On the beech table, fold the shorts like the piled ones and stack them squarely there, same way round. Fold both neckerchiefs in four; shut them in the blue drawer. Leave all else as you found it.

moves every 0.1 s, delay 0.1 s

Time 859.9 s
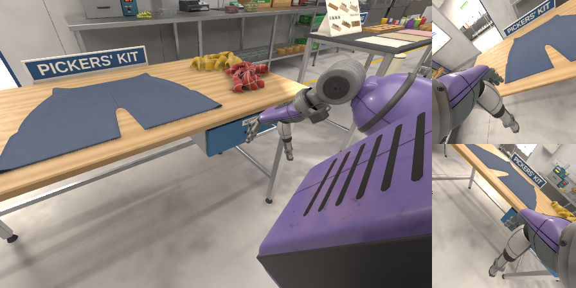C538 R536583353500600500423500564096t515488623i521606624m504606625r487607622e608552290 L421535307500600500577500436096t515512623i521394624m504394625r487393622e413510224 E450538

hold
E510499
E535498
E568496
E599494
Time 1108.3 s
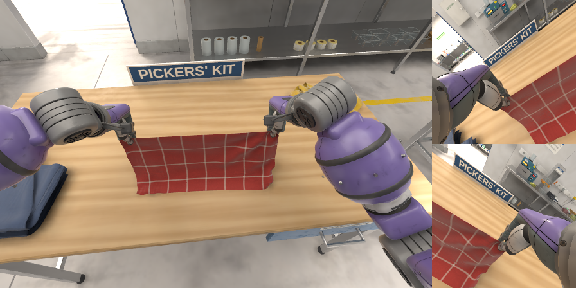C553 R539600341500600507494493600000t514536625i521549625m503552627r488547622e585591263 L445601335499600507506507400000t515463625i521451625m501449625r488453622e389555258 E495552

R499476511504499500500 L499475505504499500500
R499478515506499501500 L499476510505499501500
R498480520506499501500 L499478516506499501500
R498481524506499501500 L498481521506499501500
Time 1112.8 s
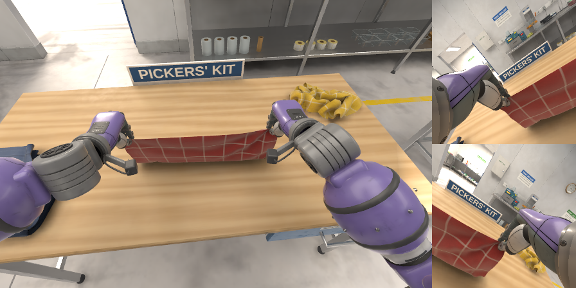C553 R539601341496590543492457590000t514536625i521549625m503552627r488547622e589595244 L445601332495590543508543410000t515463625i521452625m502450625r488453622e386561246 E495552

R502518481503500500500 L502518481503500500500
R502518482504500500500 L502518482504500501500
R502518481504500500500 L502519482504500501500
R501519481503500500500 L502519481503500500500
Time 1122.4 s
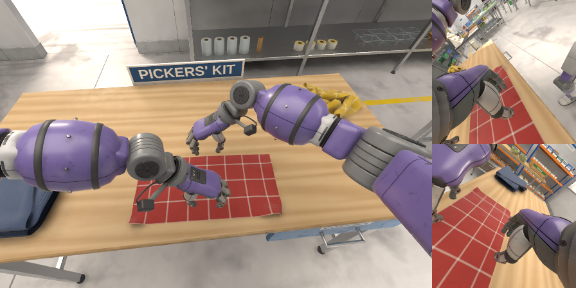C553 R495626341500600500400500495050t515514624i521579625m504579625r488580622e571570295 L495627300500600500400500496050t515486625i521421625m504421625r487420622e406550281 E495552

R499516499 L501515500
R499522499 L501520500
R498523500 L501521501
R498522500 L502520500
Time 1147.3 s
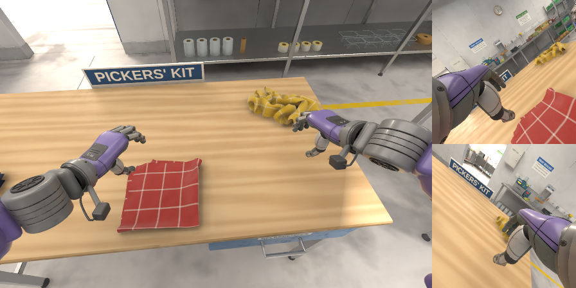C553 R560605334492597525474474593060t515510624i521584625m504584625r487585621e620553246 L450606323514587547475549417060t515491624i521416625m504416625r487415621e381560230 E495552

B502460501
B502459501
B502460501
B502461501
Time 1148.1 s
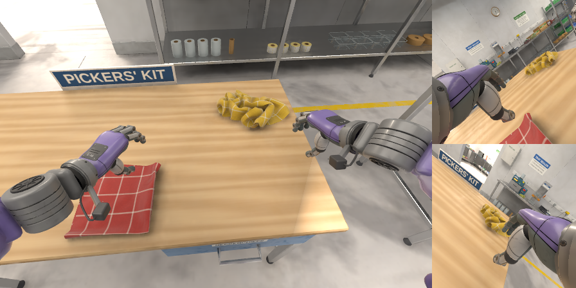C553 R560605334492597525474474593060t515510624i521584625m504584625r487585621e621553246 L450605323514587547475549417060t515491624i521416625m504416625r487415621e381560230 E495552

B502467501
B501470501
B501472501
B501475501
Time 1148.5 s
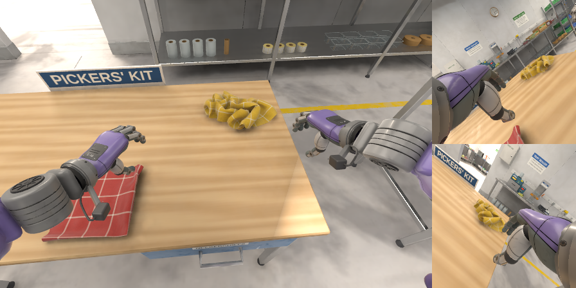C553 R560605334492597525474474593060t515510624i521584625m504584625r487585621e621553246 L450606323514587547475549417060t515491624i521416625m504416625r487415621e381560230 E495552

B501477500
B501480500
B501482500
B501485501
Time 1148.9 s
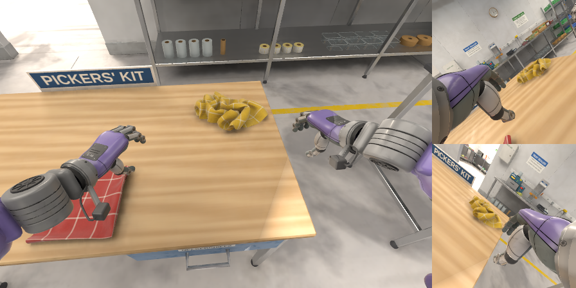C553 R560605334492597525474474593060t515510624i521584625m504584625r487585621e621553246 L450605323514587547475549417060t515491624i521416625m504416625r487415621e382560230 E495552

B501488501
B500491500
B500494500
hold
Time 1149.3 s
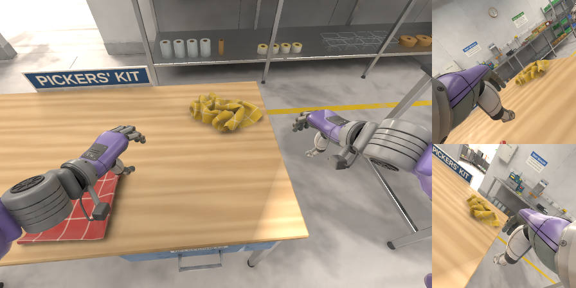C553 R560605334492597525474474593060t515510624i521584625m504584625r487585621e622553246 L450606323514587547475549416060t515491624i521416625m504416625r487415621e382560230 E495552

hold
hold
L504499508498500500500t500495500i500505500m500504500r500505500
L511497517496501501500t500489500i500511500m500510500r500510500
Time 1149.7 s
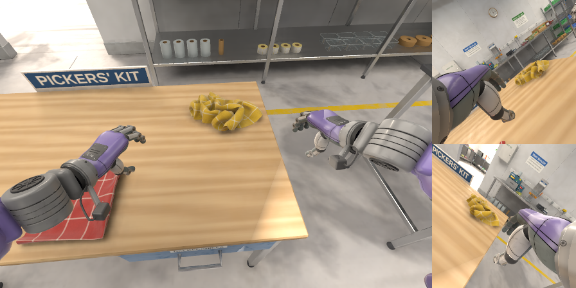C553 R560605334492597525474474593060t515510624i521584625m504584625r487585621e623553247 L450606323514587547475549416060t515491624i521416625m504416625r487415621e383560230 E495552

L518496528494502502500t500487500i500513500m500512500r500512500
L522496535493502503500t500489500i500512500m500512500r500512500
L527496540492502503500t500492500i500504500m500505500r500505500
L530497543491502503500t500498500i500503500m500504500r500504500
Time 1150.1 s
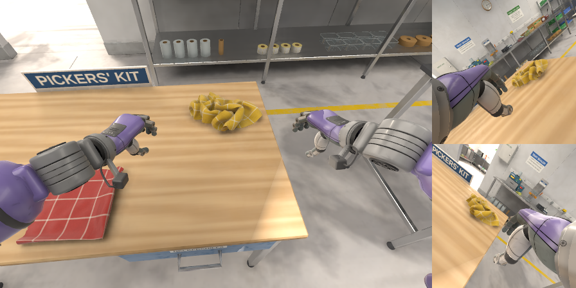C553 R560605334493597525474474593060t515510624i521584625m504584625r487585621e623553247 L458604336512591539472540413032t515477624i521431625m504430625r487429622e387564243 E495552

L531497543490503503500t500497500
L531497542490503503500t500493498i500505499m500503499
L531498541491502503500t500499500i500501500m500501500e536493550
L532499541491502503500t500493499i500503500m500502500
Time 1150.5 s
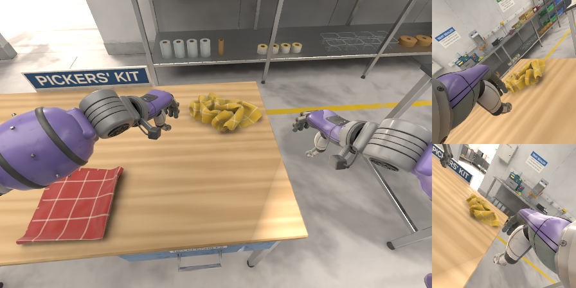C553 R560605334493597525474474593060t515510624i521584625m504584625r487585621e622553247 L471603353509597524467526409023t515472623i521434625m504433625r487432622e400566266 E495552

L532500541491501504500t501485496i500508498m500505499
L533501541490500504500t500502500i500499500m500499500
L532504539490500504500t500508502i500496501
L530505536491500504500m500497501
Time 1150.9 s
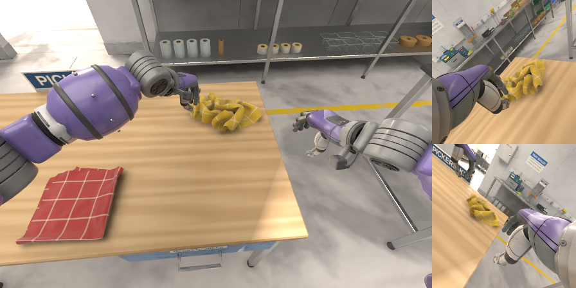C553 R560605334493597525474474593060t515510624i521584625m504584625r487585621e623553246 L484604370504599510465511407016t516466622i521436624m504435625r487432622e419562285 E495552

L524505528493500503500
L517504519495499502500
L508503510
hold
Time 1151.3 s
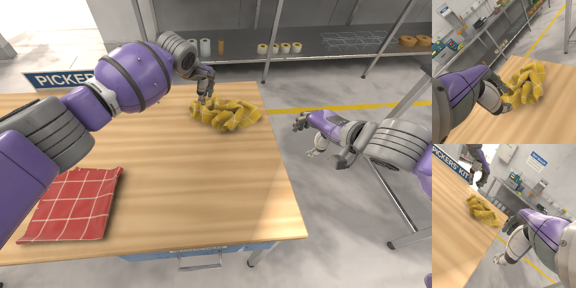C553 R560605334492597525474474593060t515510624i521584625m504584625r487585621e622553246 L493605380500600499464500407026t515474625i521433625m504433625r487432622e441556295 E495552

hold
L499500500
R500501500 L500502500
R500508499499500500500e499508499 L500510499499500500500e502513500
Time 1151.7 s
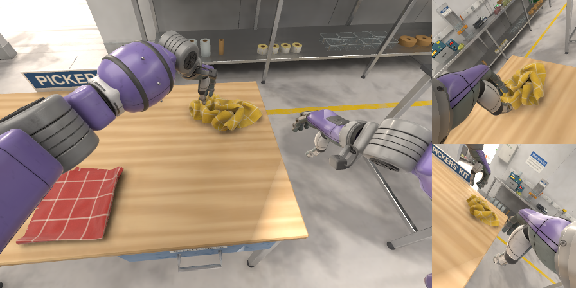C553 R560605334492597525474474593060t515510624i521584625m504584625r487585621e623553246 L494606380500600500465500406026t515474625i521433625m504433625r487432622e443555296 E495552

R500518498e499519499 L500521498e502532500
R500527499499500500500e499527499 L500529499499500500500e501545500
R500528500e499530499 L500529500e502547500
R500522501e500527499 L500522501e502540501
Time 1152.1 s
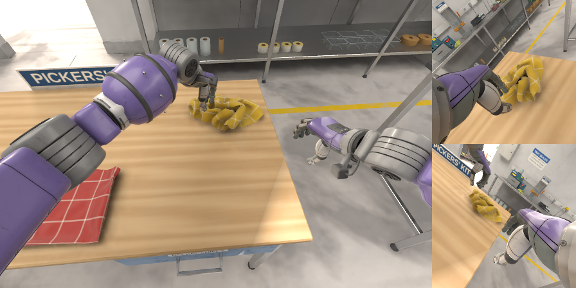C553 R560607330492597523474476594060t515510624i521584625m504584625r487585621e622554242 L494609376501600498465499407026t515474625i521433625m504433625r487432622e444560291 E495552

R500518500e500524499 L500518500e501536501
R500517501e500524499 L500514501e502533502
R500515501501500500500e500525498 L500513501e504532501
R500511501e500524498 L500509502501500501500e505531502
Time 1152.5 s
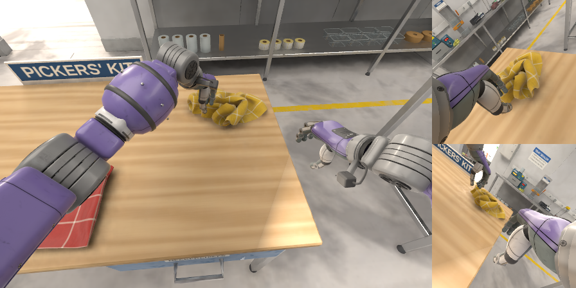C553 R561606325492597524474475593060t515510624i521584625m504584625r487585621e623555237 L494607371501600499465499407026t515474625i521433625m504433625r487432622e445566287 E495552

R500503501501500500500e499517498 L500501502e505521501
Re499509498 L500497501501500500500e504508500
R500499501
hold
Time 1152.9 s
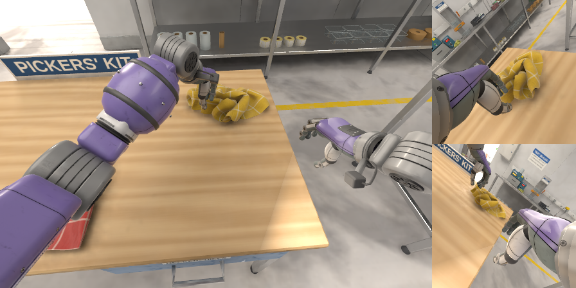C553 R561601324492597525474474593060t515510624i521584625m504584625r487585621e623556235 L495602370500600500464500407026t515474625i521433625m504433625r487432622e447569286 E495552

hold
L500502500500499500500
L500502501
L500502501500498500500
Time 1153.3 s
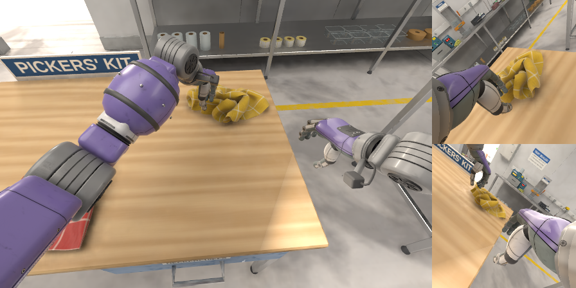C553 R561602324492597525474474593060t515510624i521584625m504584625r487585621e622557235 L494603370500600500465500406026t515474625i521433625m504433625r487432622e447570286 E495552

L500503502500497500500
L500504502500496500500
L500506502500495500500
L500507502500495500500
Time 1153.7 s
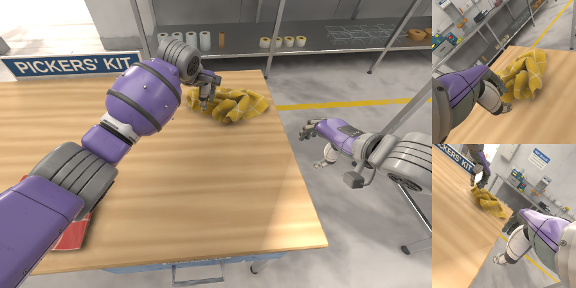C553 R561602324492597525474474593060t515510624i521584625m504584625r487585621e622557235 L494604371500600500470500405026t515474625i521433625m504433625r487432622e448570286 E495552

L500508502500495500500
L501508502500495500500
L501509502500495500500
L501510502500495500500
